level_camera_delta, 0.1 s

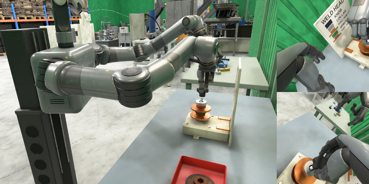R 272 295 833, 1 100 1, 41 -1 91, 38, tips 17 19 123, 26 73 125, 6 73 124, -14 43 56. L 353 219 1026, -1 100 0, -71 -1 70, 71, tips 17 -3 124, 27 -90 125, 6 -90 124, -13 -40 67. Base. Camera 501, -1 34 94, 100 4 0

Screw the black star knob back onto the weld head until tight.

R499501501500500500485t505538487i498479494m500480493r500500500 L500500500500500500501t500500500i500500500m500500500r500500500 B500500500
